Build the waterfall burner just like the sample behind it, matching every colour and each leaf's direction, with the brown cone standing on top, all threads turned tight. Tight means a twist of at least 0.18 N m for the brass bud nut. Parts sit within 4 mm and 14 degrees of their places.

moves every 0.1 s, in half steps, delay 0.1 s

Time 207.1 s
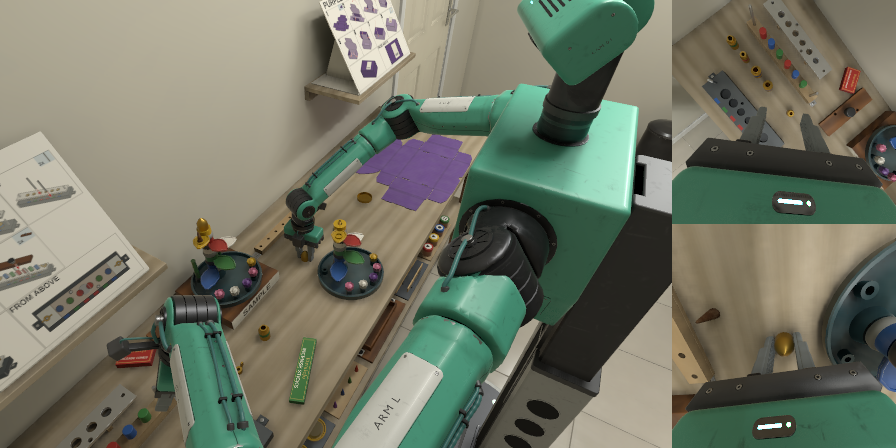C542 R475741477501600500591499459027e546641517 L422682340458591492481499598051e490615264

R502498501500500500504
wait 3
R503484499
R503466499
R503440499499494502500
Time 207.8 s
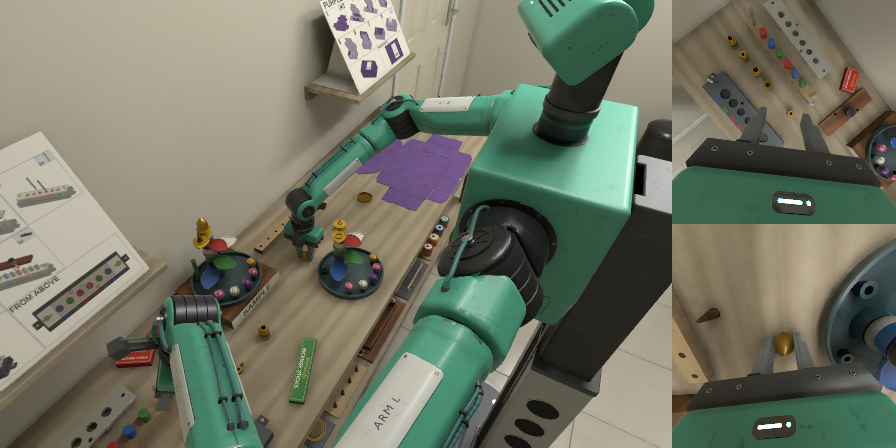C542 R475740477501600500591499459027e546640518 L422682340458591492481499598051e490615264

R506418497499486502500e503452523
R510404494500478500500e500440523
R512398491500474500500e501440522
R515396490500470500500e507440523
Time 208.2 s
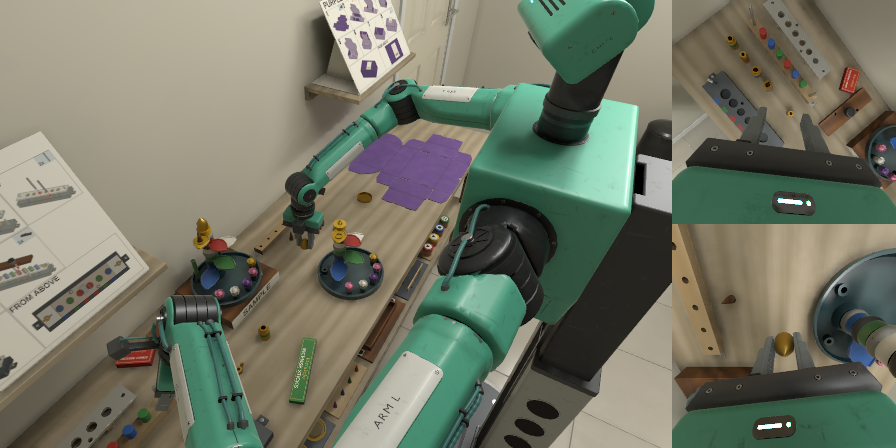C542 R476724476500600500595500469027e547630523 L422682340458591492481499598051e490615264

R518396492500470500500
R527400490500470500500
R535402488498470499500
R554420479499470497500e522452522
